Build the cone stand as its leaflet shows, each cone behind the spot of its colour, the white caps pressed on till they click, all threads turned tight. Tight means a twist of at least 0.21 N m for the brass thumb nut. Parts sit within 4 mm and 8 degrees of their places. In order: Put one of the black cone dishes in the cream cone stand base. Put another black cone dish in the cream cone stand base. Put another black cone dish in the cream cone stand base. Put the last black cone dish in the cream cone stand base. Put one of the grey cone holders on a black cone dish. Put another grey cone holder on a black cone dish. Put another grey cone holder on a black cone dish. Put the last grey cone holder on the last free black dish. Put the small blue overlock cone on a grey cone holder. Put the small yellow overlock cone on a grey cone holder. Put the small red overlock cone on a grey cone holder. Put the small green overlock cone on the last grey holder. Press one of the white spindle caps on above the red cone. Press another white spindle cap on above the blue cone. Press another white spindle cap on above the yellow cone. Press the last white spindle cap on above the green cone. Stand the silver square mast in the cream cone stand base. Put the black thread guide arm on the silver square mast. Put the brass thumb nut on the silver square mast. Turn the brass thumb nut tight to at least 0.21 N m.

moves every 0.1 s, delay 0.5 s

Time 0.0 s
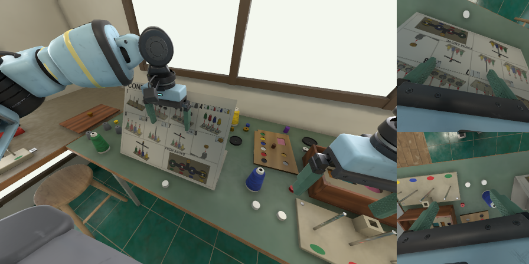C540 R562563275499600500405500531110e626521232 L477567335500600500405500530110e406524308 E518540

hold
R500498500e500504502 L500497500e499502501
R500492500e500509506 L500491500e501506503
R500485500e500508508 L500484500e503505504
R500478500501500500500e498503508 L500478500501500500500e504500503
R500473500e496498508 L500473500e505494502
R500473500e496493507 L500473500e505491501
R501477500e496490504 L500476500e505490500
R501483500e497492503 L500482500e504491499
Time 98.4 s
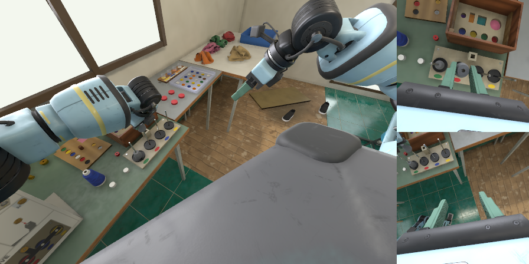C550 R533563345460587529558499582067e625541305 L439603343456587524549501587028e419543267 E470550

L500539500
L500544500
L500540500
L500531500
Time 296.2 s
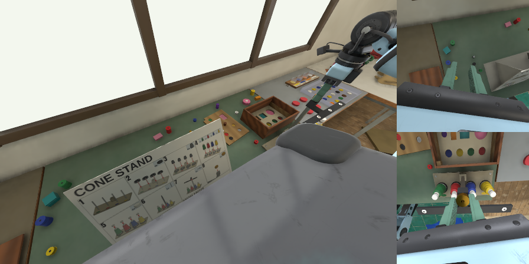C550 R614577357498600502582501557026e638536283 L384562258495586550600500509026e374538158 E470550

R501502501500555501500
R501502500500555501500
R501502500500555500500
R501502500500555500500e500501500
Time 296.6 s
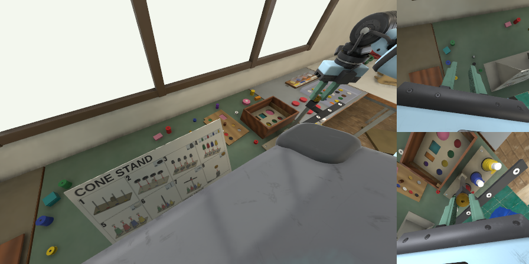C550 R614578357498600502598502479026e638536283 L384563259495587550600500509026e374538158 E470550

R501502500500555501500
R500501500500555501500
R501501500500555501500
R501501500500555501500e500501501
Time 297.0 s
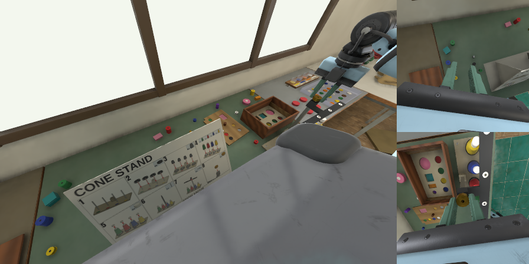C550 R614578357498600502551503414026e638536283 L384562258495587550600500509026e374538158 E470550

R501502501500552500519
R500501501500533500500
R500501500
hold
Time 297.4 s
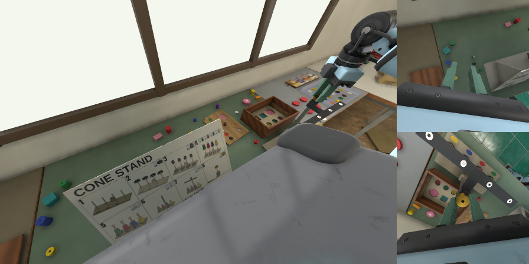C550 R614577356499600502472501404026e638536282 L384562258495587550600500509026e374537158 E470550

R500500500500496500500
R500500500500477499500
R500500500500457499500
R501500500500447499500e500502500
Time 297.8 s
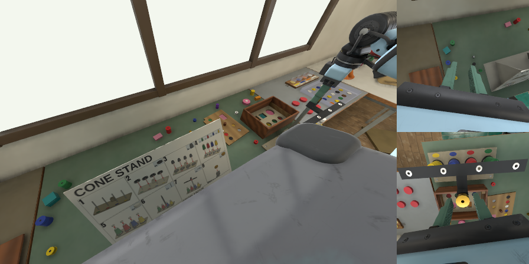C550 R614578357499600502422500437045e638536283 L384562258495587550600500509026e374537158 E470550

R501500500500446499500
R500500500500446499500
R500500500500445499500
R500500500500445499500e500503501
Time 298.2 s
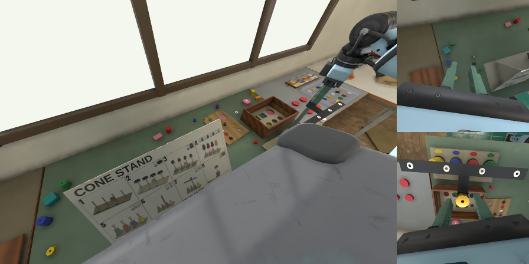C550 R614578357499600502439501420045e638536282 L384562258495587550600500509026e374538158 E470550

R500500500500445499500
R500500500500446499500
R500500500500446499500
R500500500500445499500
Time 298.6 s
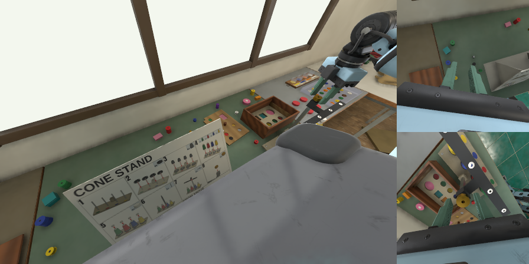C550 R614578356499600502517502401045e638536282 L384562258495586550600500509026e374537158 E470550

R500500500500445499500e500503501
R500500500500446499500
R500500500500446499500
R500501500500446499500
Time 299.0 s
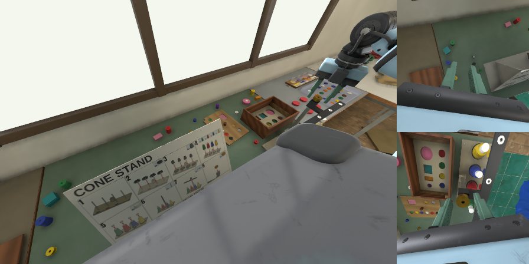C550 R614578357499600502584502445045e638536282 L384562258495587550600500509026e374537158 E470550

R500500500500445499500e500502501
R500500500500445499500
R500500500500446499500
R500500500499446499500
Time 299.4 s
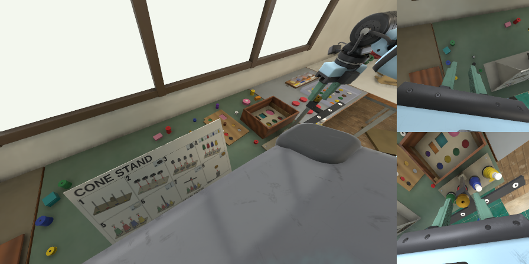C550 R614578357499600502597500524045e638537282 L384562258495587550600500509026e374537158 E470550

R499500500499445499500e500503500
R499500500500445500500
R500500500500446500500
R501500500500446499500
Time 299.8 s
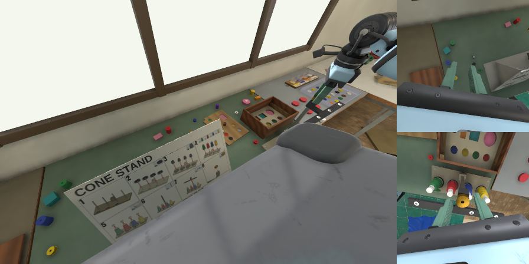C550 R614578357499600502548499588045e638537283 L384563259495587550600500509026e374538158 E470550

R500500500500445499500e500502500
R500500500500445499500
R500500501500450499500
R500500500500469499500
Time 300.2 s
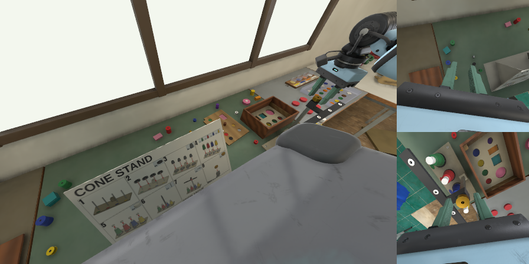C550 R614578357498600502468498595045e638537283 L384562258495587550600500509026e374538158 E470550

R500500500500489500500
R500500500
R500500500500500500500
R500500500500500500460
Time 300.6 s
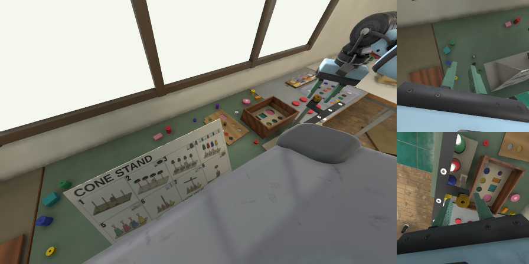C550 R614578357499600502409498541045e638537283 L384562258495587550600500509026e374537158 E470550

R500500500500500500460
R500500500500500500463
hold
R500500500500504500500
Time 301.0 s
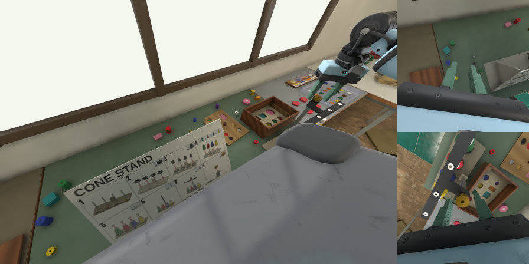C550 R614578357499600502403498524045e638537283 L384562258495587550600500509026e374537158 E470550

R500500500500523500500
R500500500500544501500e500502501
R500500500500553501500
R500500500500554501500
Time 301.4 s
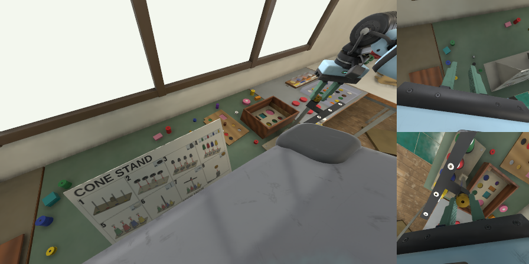C550 R614578357499600502403498523026e638537283 L384562258495587550600500509026e374537158 E470550

R500500500500554500500
R500500500500555500500e500502500
R500500500500555501500
R500500500500554501500
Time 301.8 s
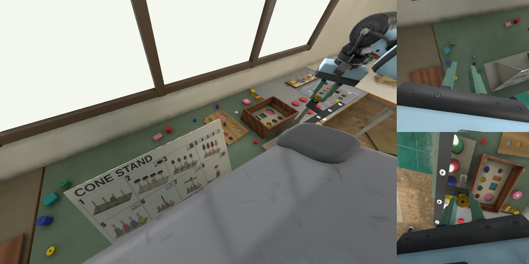C550 R614578357499600502422498563026e638537283 L384562259495586550600500509026e374538158 E470550

R500500500500554500500
R500500500500555500500e500501500
R501500500501555500500
R501500500501555500500
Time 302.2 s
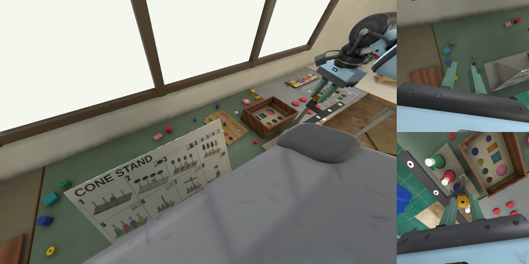C550 R614578357499600501493498600026e638537283 L384563258495587550600500509026e374537158 E470550

R501500500500555501500
R500500501500554501500e500501500
R500500501500554500500
R500500500500555500500
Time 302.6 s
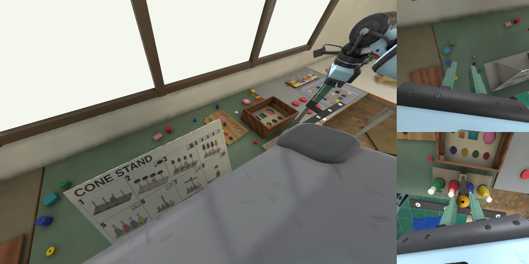C550 R614578357498600501569500573026e638537283 L384562258495587550600500509026e374537158 E470550

R500500500500555500500
R501500500500554500500e500503501
R501500500500555500500
R500500500500555500500
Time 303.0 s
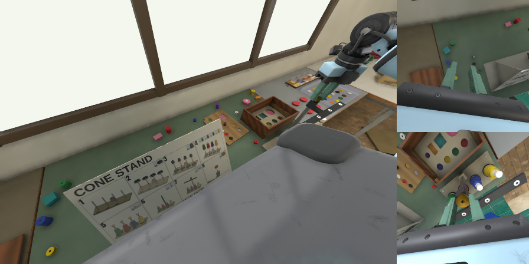C550 R614578357498600501600502499026e638536283 L384562258495587550600500509026e374537158 E470550

R500500499500554500500
R500500499500554501500
R501500500500555501500e500501500
R500499500500555501500
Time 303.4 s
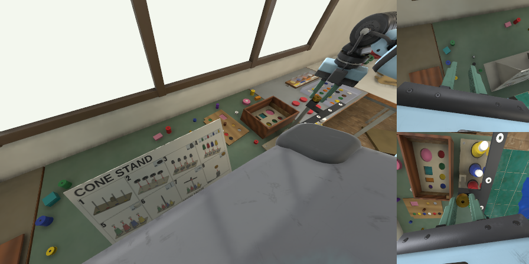C550 R614578357498600502567503426026e638537283 L384562258495586550600500509026e374538158 E470550

R500499500500554501500
R500499500500550500519
R500499500500532500500
R500500500
